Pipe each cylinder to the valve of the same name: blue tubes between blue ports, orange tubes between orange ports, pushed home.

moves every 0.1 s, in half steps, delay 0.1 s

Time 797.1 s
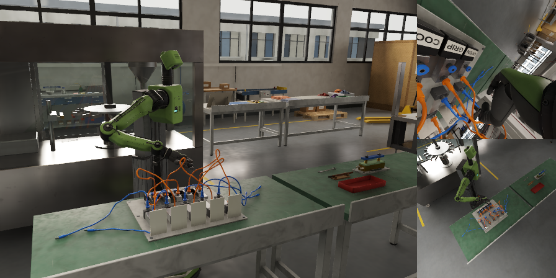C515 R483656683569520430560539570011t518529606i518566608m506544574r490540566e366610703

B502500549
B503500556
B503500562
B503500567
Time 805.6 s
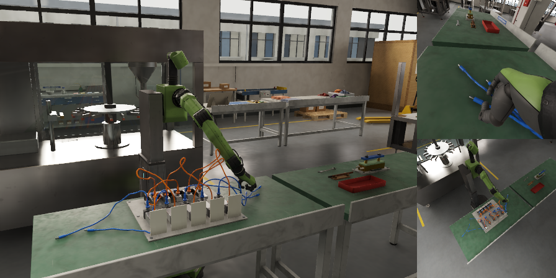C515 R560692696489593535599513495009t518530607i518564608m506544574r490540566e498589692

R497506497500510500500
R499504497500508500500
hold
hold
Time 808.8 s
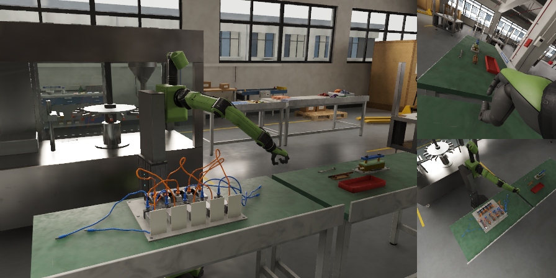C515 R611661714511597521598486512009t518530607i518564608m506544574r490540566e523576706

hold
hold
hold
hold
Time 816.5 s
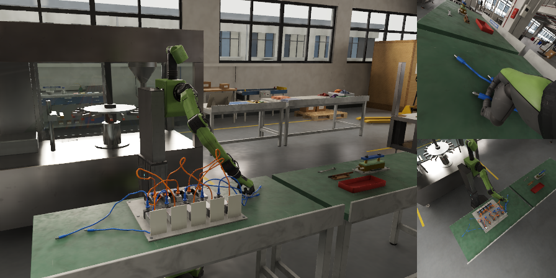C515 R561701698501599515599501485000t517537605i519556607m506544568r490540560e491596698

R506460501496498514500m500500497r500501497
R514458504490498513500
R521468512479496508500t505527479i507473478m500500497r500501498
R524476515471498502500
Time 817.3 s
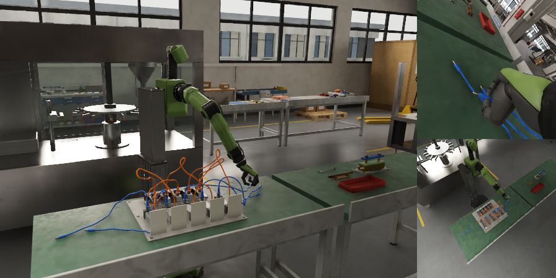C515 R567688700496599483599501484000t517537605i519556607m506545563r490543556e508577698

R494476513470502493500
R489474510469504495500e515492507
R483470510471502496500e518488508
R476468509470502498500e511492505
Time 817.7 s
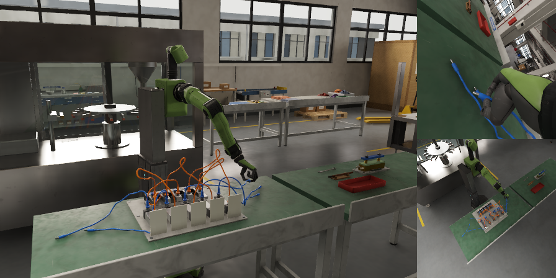C515 R565683702499593464598494483000t517537605i519556607m506545563r490543556e511576699

R469466510470502498500e502500501
R463464510470502500500
R455462513470500504500
R449462517468500508500
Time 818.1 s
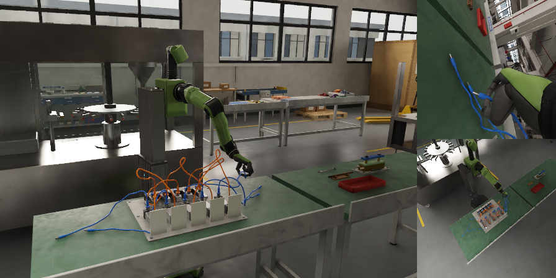C515 R558675704500583444598490484000t518537605i519556607m506545563r490543556e512575700

R438460521471500511500
R427458522473500516500
R416464526475498522500
R410472530481496527500
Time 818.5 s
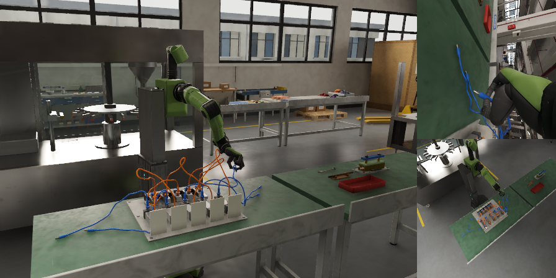C515 R543666708492569428599497486000t518538605i519557608m506545563r490543556e508577698

R409488532490494533500
R413504533500494535500
R420518537509490535500
R430528539514488533500
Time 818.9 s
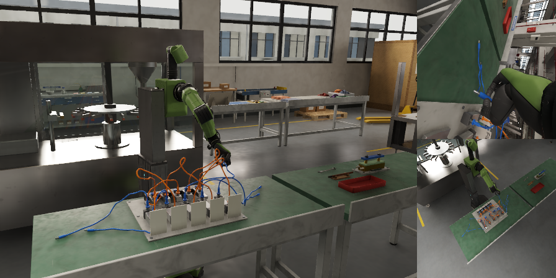C515 R522664716480563425597523493000t518538605i519557608m506545563r490543556e494585695

R443532540517486530500
R453532542519482526500
R464532545521478522500
R475530546520476518500
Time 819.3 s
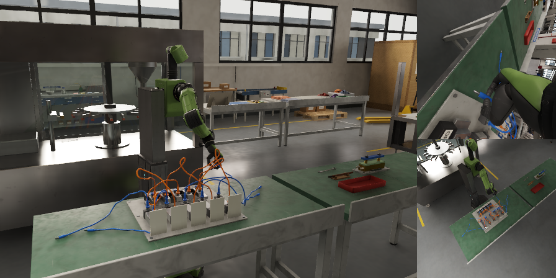C515 R511672726477568431590542511000t518538605i519557608m506545563r490543556e482591694

R485524544518474514500
R495520541517470512500
R504516539516468509500
R509514539513466506500
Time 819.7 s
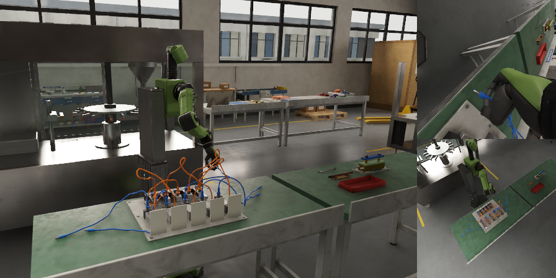C515 R510676734484574435582547533000t518538605i519557608m506545563r490543556e478594695

R512510538511466505500
R514506537512464503500
R514502537511464500500
R514500537509466500500t504526481i507472477
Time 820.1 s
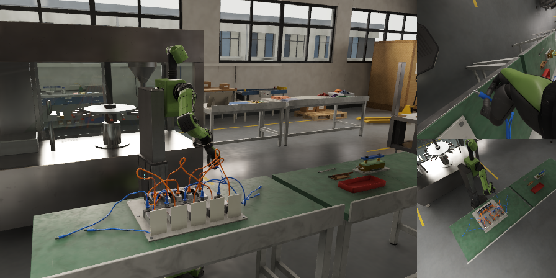C515 R513678742499579439568545557000t518538605i519557608m506545563r490543556e476595695

R511498534509468500500
R508496530507472499500
R506496525505480498500
R505496518505486498500
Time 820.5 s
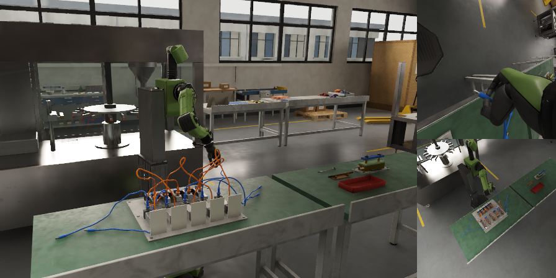C515 R516678749513582445554541574000t518538605i519557608m506545563r490543556e477595695

hold
R501500503500498500500
hold
hold
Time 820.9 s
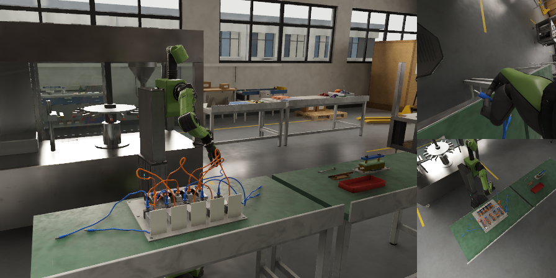C515 R517677751516583447551539577000t518538605i519557608m506545563r490543556e478595695

hold
hold
hold
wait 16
B500500495
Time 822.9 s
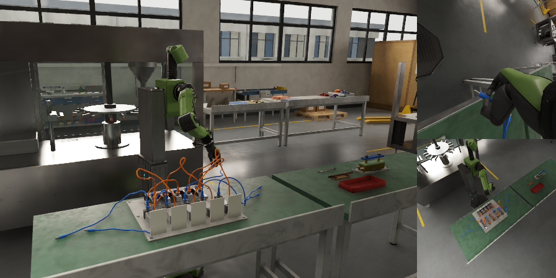C515 R517677751516583447551539577000t518538605i519557608m506545563r490543556e477595695

B499500487
Rt503526481i507472475 B499500476
R498498499 B498500467
B498500457
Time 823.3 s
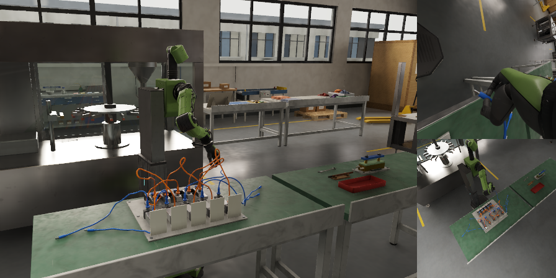C515 R514677747513583446555539574000t517538605i519557608m506545563r490543556e470595692

B497500449
R498500499 B497500442
B496500435
B496500430
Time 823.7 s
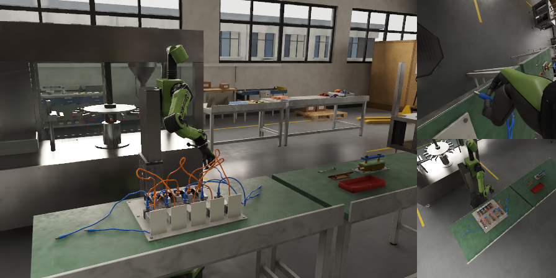C515 R503677734504583445566540564000t515538605i519557608m506545563r490543556e450594687

B496500426
B496500423
B496500421
B496500420
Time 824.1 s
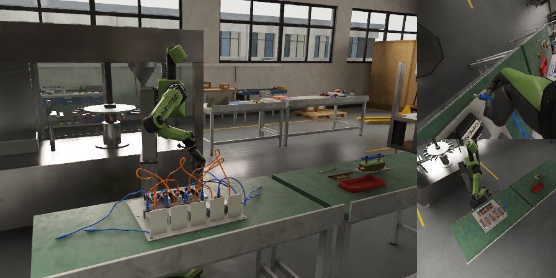C515 R487677721493583445577540550000t512539604i519556607m506545563r490543556e429594686

Rt511525483i507473476 B495500421
B495500424
B496500427
B497500431
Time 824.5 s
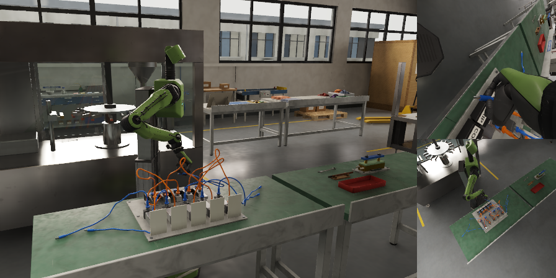C515 R461677710479583449588540528000t512539604i519556607m506545563r490543556e393594692

B497500438
B497500445
B497500452
B497500460
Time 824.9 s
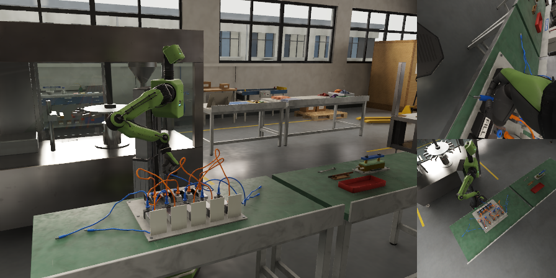C515 R443677706470583454591540511000t512538605i519556607m506545563r490543556e373594700

R502500501 B498500470
B499500481
B499500491
Rt512526482i507473477
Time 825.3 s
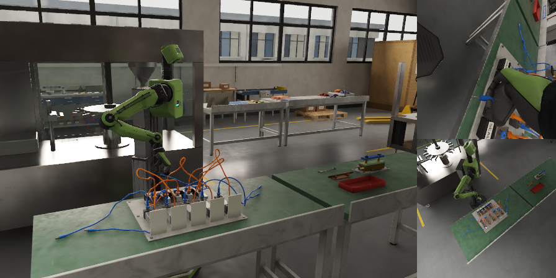C515 R434677705466583456592539503000t512538605i519556607m506545563r490543556e366595705

hold
hold
B500500500
hold
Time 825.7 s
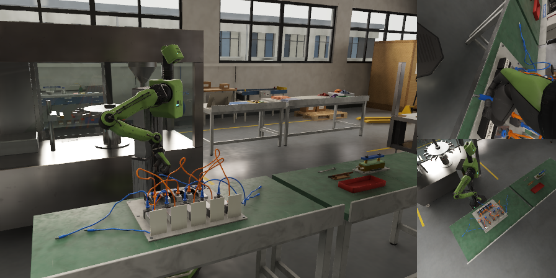C515 R434677705466583456592539503000t515538605i519556607m506545563r490543556e366595705

hold
hold
hold
R522494499501496494500
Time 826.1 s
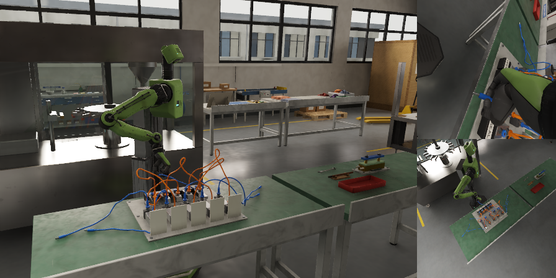C515 R434677705466583456592540503000t517537605i519556607m506545563r490543556e366595705

R547488497500490485500
R570482494499486478500
R587476493499482473500
R590472494498480471500
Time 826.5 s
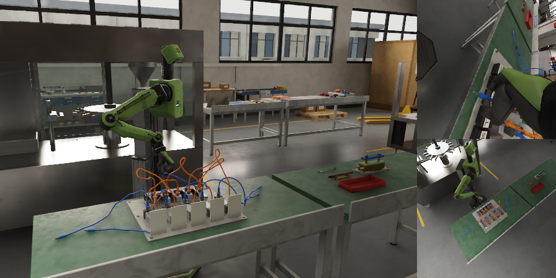C515 R446674704480586454595528511000t518537605i519556607m506545563r490543556e369597703

R588470493498480471500
R585470492498480471500
R583468491496480470500
R580466492494480469500
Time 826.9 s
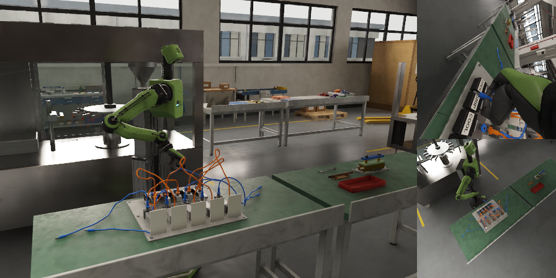C515 R464669703504587451597509524000t518537605i519556607m506545563r490543556e372599701

R576466492493480471500
R569466492493480471500
R565466492493480473500
R558470493490478474500
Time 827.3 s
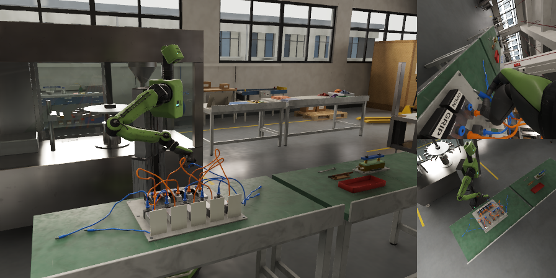C515 R483660700533580450591488540000t519537605i519556607m506545563r490543556e377604699

R549476493487478475500
R537482495486476476500
R525490498486476478500
R511502500482476481500
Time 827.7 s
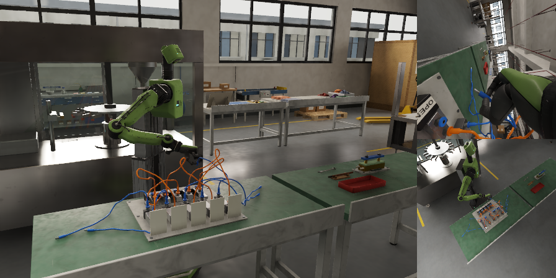C515 R493655699553569450581477555000t520537605i519556607m506545563r490543556e378606700

R500512500480478482500
R493516501477478483500
R488516501477480483500
R483516503474482484500
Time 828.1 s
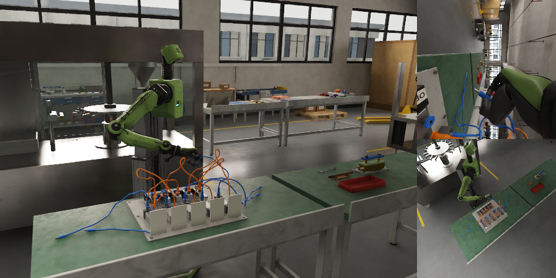C515 R494656699572550452564478573000t520537605i519556607m506545563r490543556e376609704

R477520503472484483500
R469528501472490485500
R467534496471496487500t503526482
R479534484470504489500
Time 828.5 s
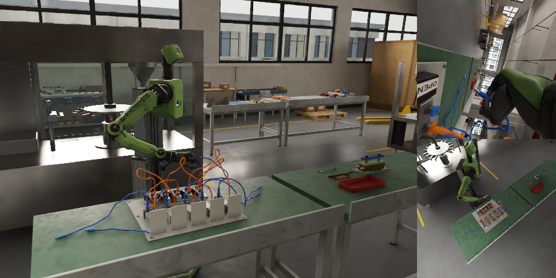C515 R489661699581531451555487583000t520537605i519556607m506545563r490543556e373612711

R496534470472512490500
R513532462477518492500
R524530460483520494500
R525524468488518497500
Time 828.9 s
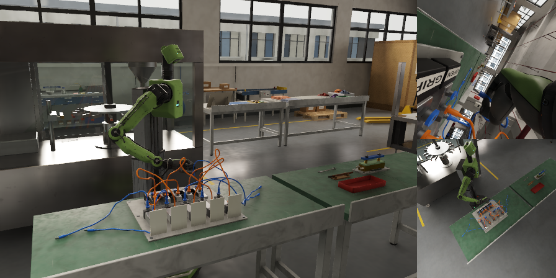C515 R488667693579516440561498580000t520537605i519556607m506545563r490543556e375620718

R519518478494514499500
R509510489
hold
hold
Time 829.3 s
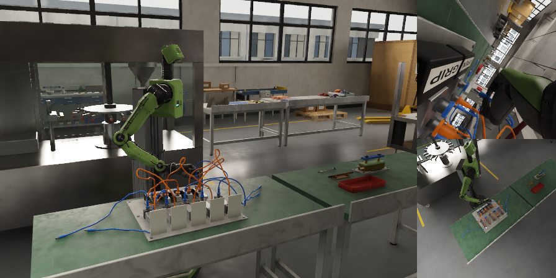C515 R491670687572511432568502573000t520537605i519556607m506545563r490543556e380627723

R500502500
R501504498497502503500
R503508499492506508500
R503510499492506508500
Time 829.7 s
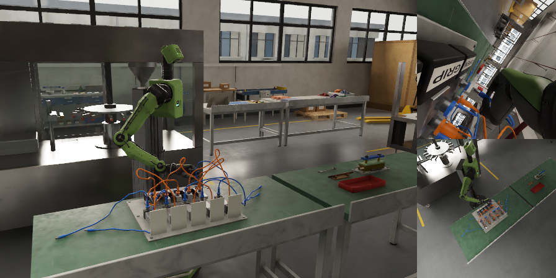C515 R491671687571511431569504572000t520537605i519556607m506545563r490543556e380627723

R502510501496506505500
R500512500
R500512500500504500500
R500510500500504500500
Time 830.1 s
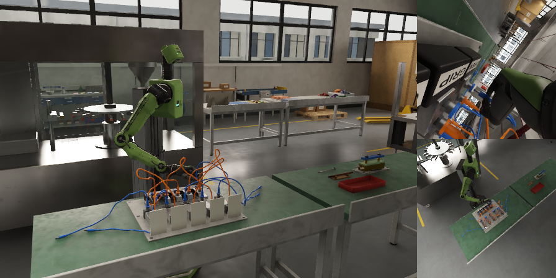C515 R491674687568511428572508569000t520537605i519556607m506545563r490543556e381629726

R500510500
R500510500500504500500t502526482i507472476
R500512500
R498514499500504500500
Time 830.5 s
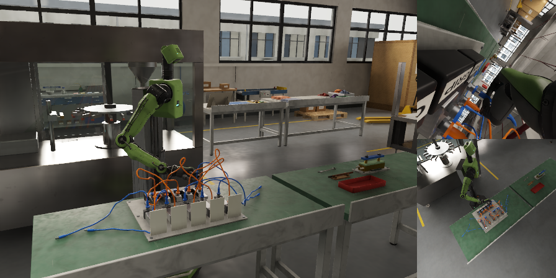C515 R492676687567511426573508568000t518538605i519557607m506545563r490543556e382631728

R499514497
hold
hold
hold
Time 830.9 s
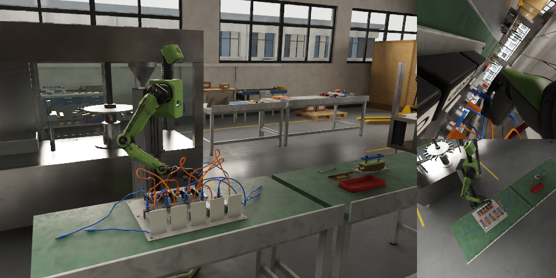C515 R492677687566510426574508567000t517538605i519557607m506545563r490543556e383632729

R495508496
R494512495
R490514493
R490518493
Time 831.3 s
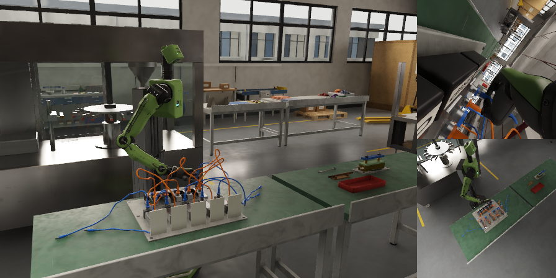C515 R491677687566510426574507567000t517538605i518557607m506545563r490543556e383632729

R489522491
R491522491500502504500
R491520491500502504500t505525480i507471477
hold
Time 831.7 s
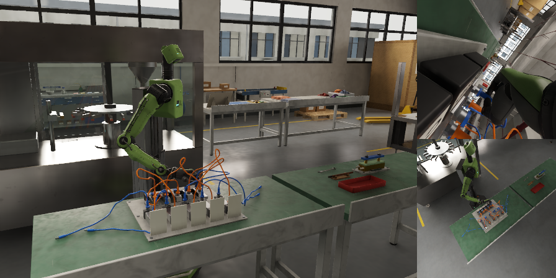C515 R491678687566510425574507566000t517539605i518558608m506545563r490543556e383632730

hold
hold
hold
hold
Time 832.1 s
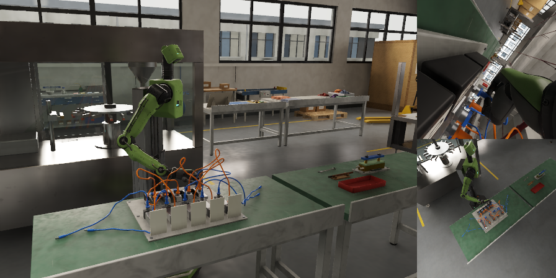C515 R491679686566510425574507566000t517540605i518559608m506545563r490543556e384632730

hold
R494508495503498497500
R494504495506498492500
R495502496503498493500
R496498498
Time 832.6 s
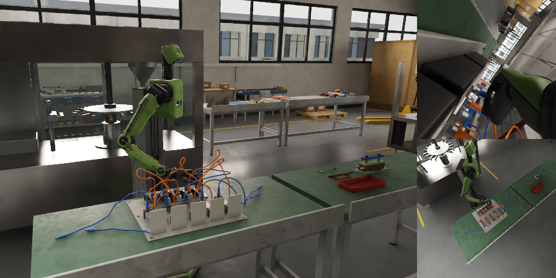C515 R491678686567510426574502567000t517540604i518559608m506545563r490543556e384633729

hold
hold
R498498499t504524482
hold
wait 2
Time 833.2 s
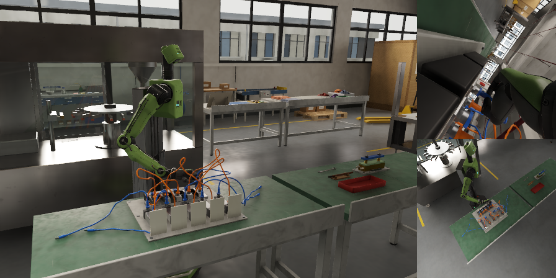C515 R491678686567509427574502568000t518540605i518559608m506545563r490543556e384632729

hold
R500500500
hold
hold
hold
R500500500
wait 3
Rt502518488i505477485
Rt500506497i501492497
Rt500499500i500501500
Rt500498500i500502500
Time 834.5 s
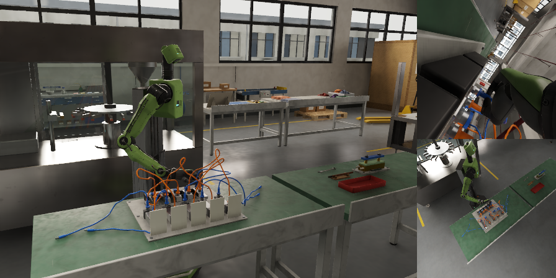C515 R491678687567509426574502567000t517538605i518559609m506545563r490543556e384633730

Rt500497499i500503499
Rt500496499i500503499m500500501
Rt500492501i499505499m500499505r500498505
Rt500494502i499503500m500498507r500497506
